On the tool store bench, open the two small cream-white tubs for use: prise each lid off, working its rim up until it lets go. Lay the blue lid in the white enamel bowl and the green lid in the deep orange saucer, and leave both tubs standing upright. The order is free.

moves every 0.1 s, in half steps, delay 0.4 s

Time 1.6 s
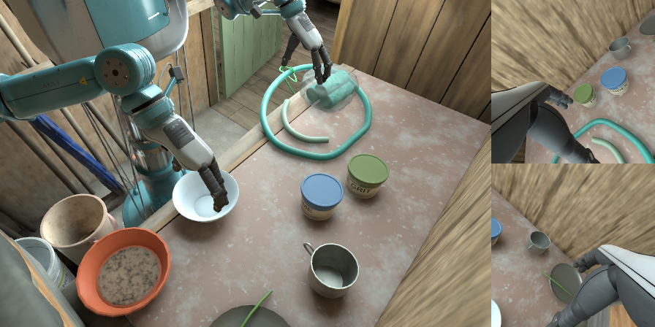C549 R478615337500600500574500433096t515488623i521606624m504606625e388581357 L536620434500600500426500567096t515512623i521394624m504394625e489605508

hold
Rt500499499i500502499
Rt500492497i500509496m500505498
R500500500t500484492i500518490m500514492
Rt500480487i500522485m500519487
Rt499483487i500518485m500515488
Rt498490490i500510489m500512490
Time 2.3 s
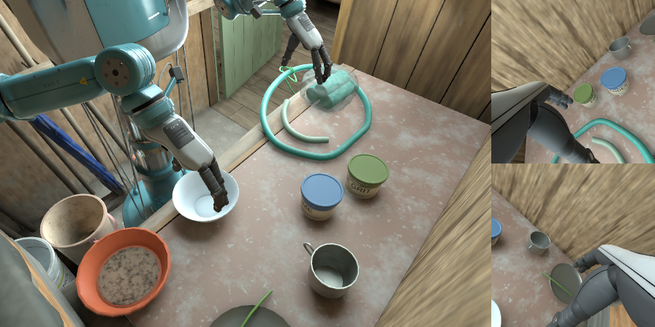C549 R478615337500600500574500433096t515488623i521606624m504606625e388581357 L536620434500600500426500567096t515512623i521394624m504394625e489605508

Rt500496495i500505495
hold
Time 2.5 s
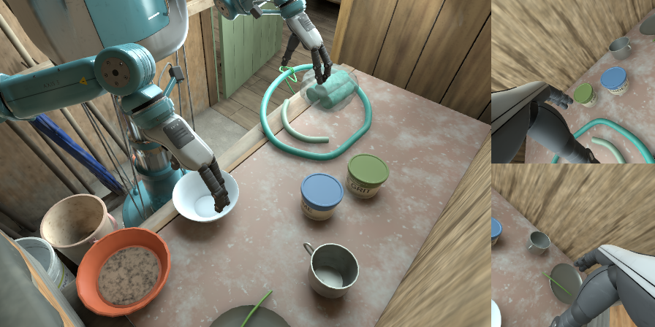C549 R478615337500600500574500433096t515481620i521612622m504612623e388581357 L536620434500600500426500567096t515512623i521394624m504394625e489605508

hold
Lt500501499i500498499
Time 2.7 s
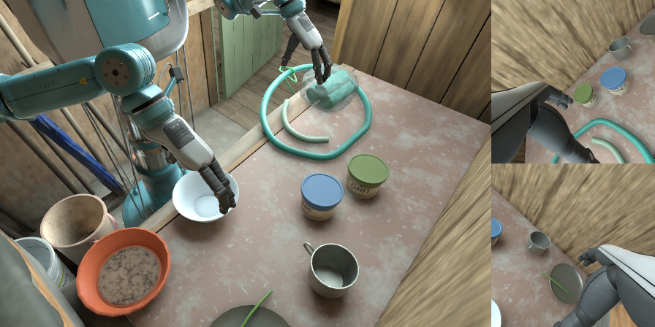C549 R478615337500600500574500433096t515468611i521625612m504624614e388581357 L536620434500600500426500567096t515512623i521394624m504394625e489605508

Lt500508497i500491496m500495498
Lt499515492i500485491m500486492
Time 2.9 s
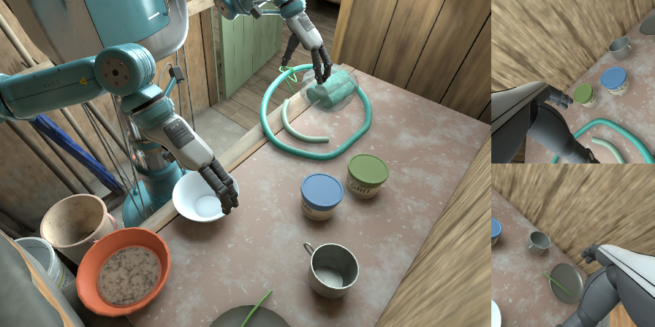C549 R478615337500600500574500433096t514464607i521630607m504629609e388581357 L536620434500600500426500567096t515512623i521394624m504394625e489605508

Lt501520487i500478485m500483489
Lt502517486m500485488
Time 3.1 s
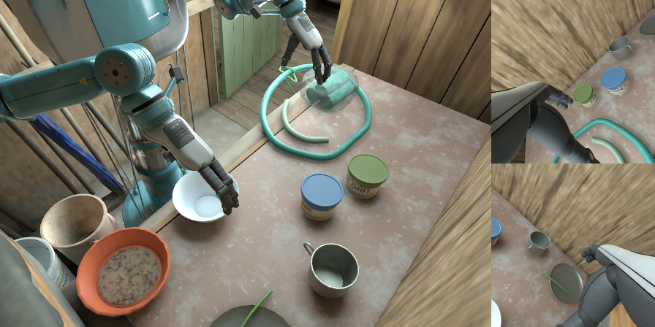C549 R478615337500600500574500433096t515464606i521630607m504630608e388581357 L536620434500600500426500567096t515512623i521394624m504394625e489605508

Lt499510490i500490491
Lt499505494i500495495m500492493
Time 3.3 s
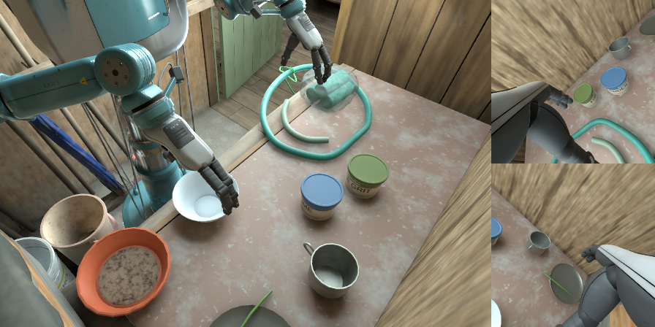C549 R478615337500600500574500433096t515464606i521630607m504630608e388581357 L536620434500600500426500567096t515516622i521391623m504391624e489605508

Lt499501498
Ri500497502m500499501 Li500501500m500499499
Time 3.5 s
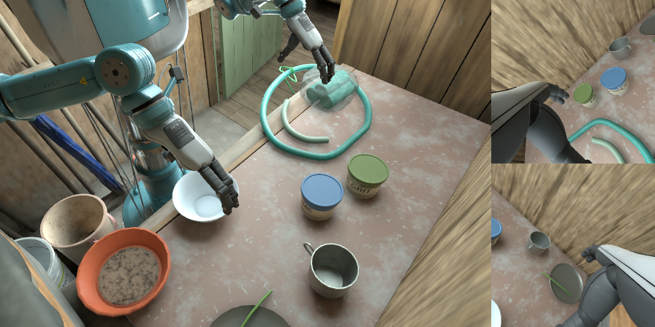C549 R478615337500600500574500433096t515464606i521630607m504630608e388581357 L536620434500600500426500567096t516528614i521378614m504379617e489605508

R508498505500496500500t500504505i500494505m500495505 L500500496494496501500t500496505i500505505m500505505
R519494515500490500500t500509507i500491505m500495502 L503498488488490504500i500505504m500505504
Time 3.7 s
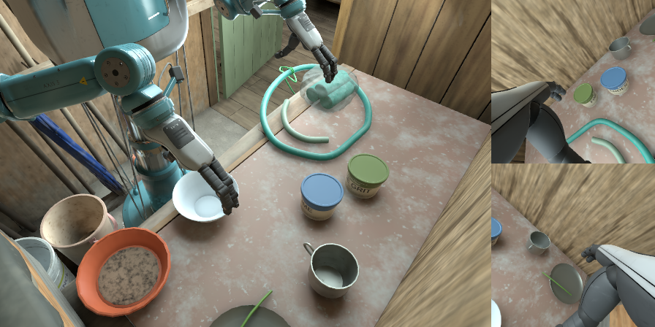C549 R478615337500600500574500433096t515464606i521630607m504630608e388581357 L536620434500600500426500567096t515536607i521372609m504374611e489605508

R531490525500484500500t500502502i500497503m500497502 L507496478480486506500i500505504m500505504
R543488533501480498500t500505503i500495503m500497502 L510494473474482507500t500497503i500506505m500505504
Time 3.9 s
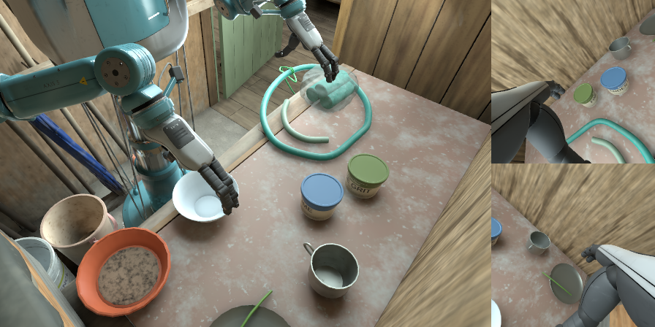C549 R478615337500600500574500433096t515464606i521630607m504630608e388581357 L536620434500600500426500567096t515536606i521370607m504370608e489605508

R551486540503478499500t501518509i500486506m500492504 L509494470471480508500t500497503
R553484543502476501500t500502501i500499500m500499500 L508496469469478508500t500496502
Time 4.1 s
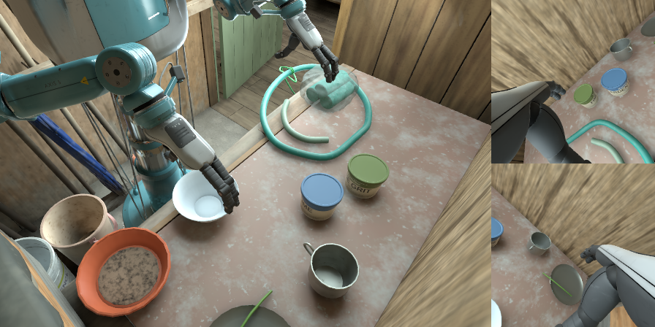C549 R479615338500600500576500435096t515466609i521626610m504628611e388581357 L536620433499600497425501566096t515534609i521373610m504373611e489605507

R554482542500474500500t500495497i500506497m500502499 L508496469469478508500e477510492
R554484542501474498500 L507496471470478509500i500503501m500502501e488506500
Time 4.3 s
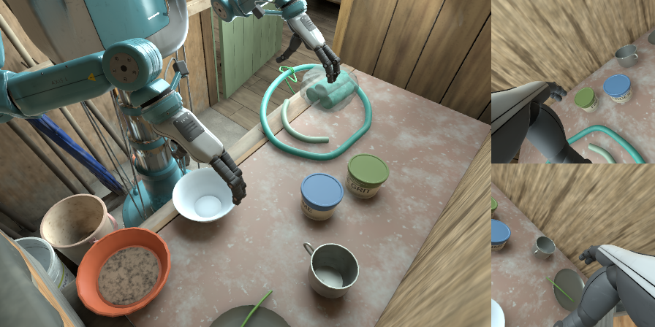C549 R483613341500600500580500439096t515469611i521623612m504626611e390581357 L537620430497599489421504561096t515532611i521376612m504376613e487606506

R554486542501474498500m500502500 L508496469471478508500t500490506i500510504m500506502e492502505
R555484540501474498500 L506498468470478507500t500499501i500499499m500500501e491504503
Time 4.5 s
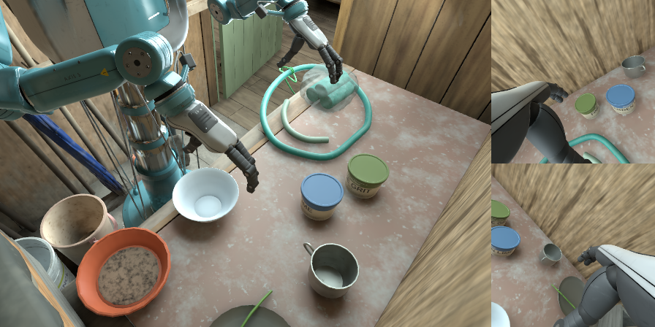C549 R488612345500600501584501446096t515478616i521615616m504621614e395580358 L538619426495597478416508554096t515530613i521379615m504379616e484607504

R555484540501474498500 L506496468469478508500t500494503i500504502m500503501e490504501
R553486543503474499500 L506496468470478509500t500504497i500494497m500497499e493502503
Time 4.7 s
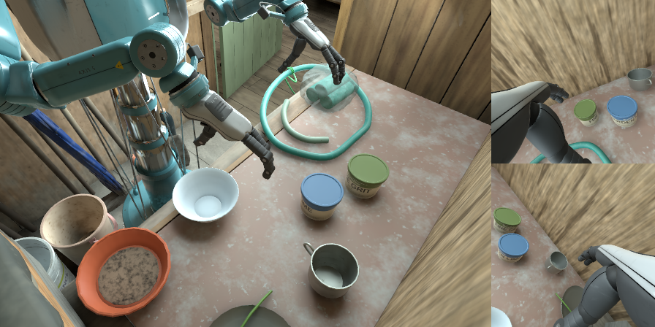C549 R494610349500600501589500455096t515472613i521622613m504624613e400578359 L539618423494594467412511546096t515528613i521380616m504379616e482608503

R556484543503476499500 L506496468470478509500t500503498e498500503
R554484542501476498500 L507498471469480508500e498502503
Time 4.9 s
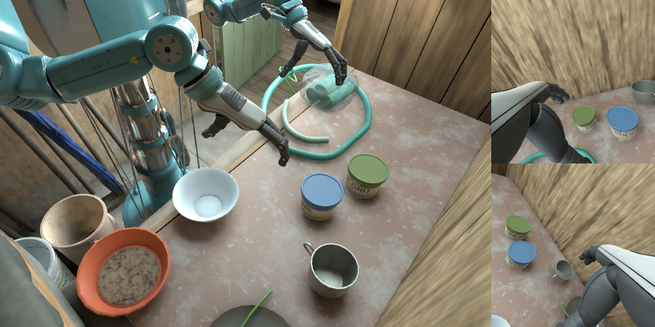C549 R500609354500600501593500464096t515469611i521624612m504625613e404577361 L539618419495590457408513537096t515524616i521386618m504382617e481608503

R551484540501476498500 L505498470469480508500e496502500
R546486536500478500500 L506498468471478508500e494502494
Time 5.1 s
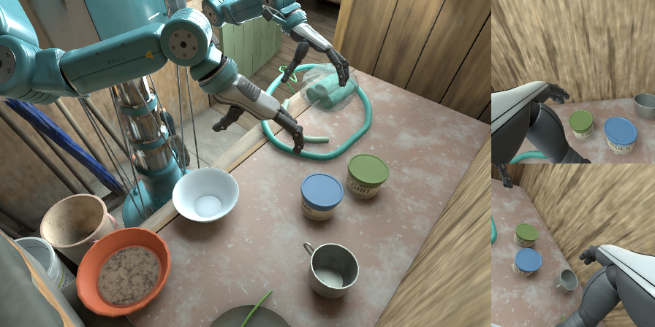C549 R505607358500600502596500473096t515469611i521624612m504625613e410575363 L540617415496584446405513528096t515522617i521384618m504382618e480609503

R540488530500482500500 L506498466471478508500e493502488
R531492522501486498500 L506498466469478508500e491502485
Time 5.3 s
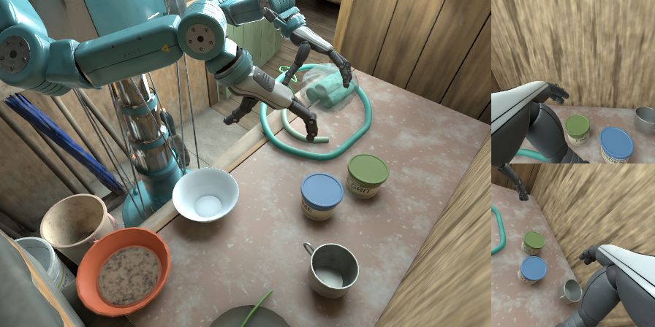C549 R511606363500600503598501482096t515469611i521624612m504625613e415572365 L541617411498578437403513519096t515525615i521381616m504380617e480609504

R519494515501490498500 L506498468469478508500e485502479
L504498467470480509500e479504470
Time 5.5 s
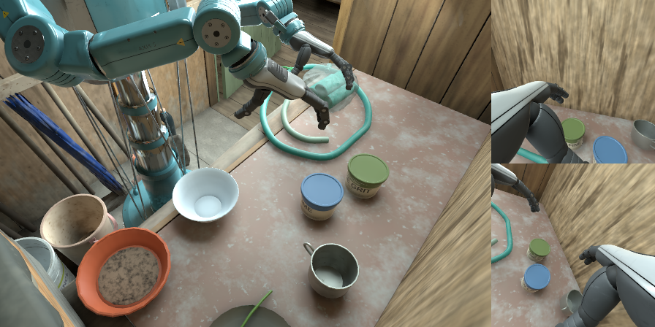C549 R517604367500600503600500490096t515469611i521624612m504625613e420570368 L542616408501570429401511510096t515526615i521380615m504380617e480609504

L504498472474482507500e479504470
L502498478480484506500e486502477
